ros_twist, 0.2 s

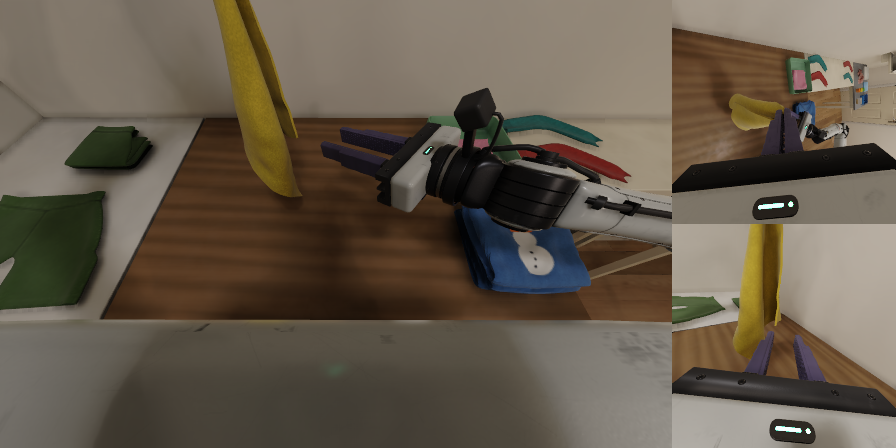R 447 -4 178, 63 74 -25, 76 -64 1, 37. L 471 132 404, 19 -65 -74, 1 -75 66, 3. Base. Head 0 58. Camera 139 0 422, 53 0 -85, 0 -100 0

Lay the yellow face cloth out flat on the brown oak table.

right_twist: {linear: {x: -0.002, y: 0.083, z: 0.003}, angular: {x: 0.15, y: -0.11, z: -0.18}}
right_gripper: {position: 0.037}
left_twist: {linear: {x: 0.000, y: 0.000, z: 0.000}, angular: {x: 0.00, y: 0.00, z: 0.00}}
left_gripper: {position: 0.000}
cmd_vel: {linear: {x: 0.000, y: 0.000}, angular: {z: 0.00}}
head: {pan: 0.00, tilt: 0.00}
